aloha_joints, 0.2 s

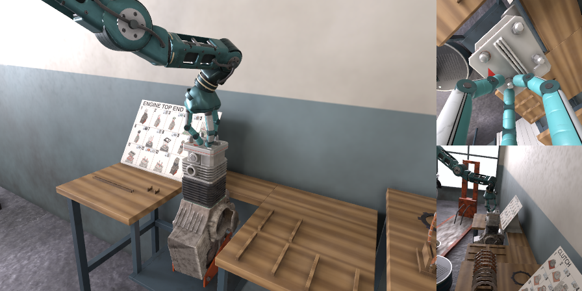R joints -12 52 35 30 -106 49, 597 165 244, 15 4 -99, 80 -59 10, 16, tips 0 -17 152, 14 8 152, -14 8 152. Torso joints 831. Base. Camera 269 -526 485, 45 84 -32, 89 -46 4
[-0.211, 0.914, 0.613, 0.524, -1.847, 0.857, 0.11, 0.000, -0.017, 0.152, 0.014, 0.008, 0.152, -0.014, 0.008, 0.152, 0.831, 0.000, 0.000, 0.000]

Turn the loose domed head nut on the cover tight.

[-0.265, 0.967, 0.522, 0.250, -1.930, 0.375, 0.11, 0.000, -0.017, 0.152, 0.014, 0.008, 0.152, -0.015, 0.009, 0.152, 0.831, 0.000, 0.000, 0.000]
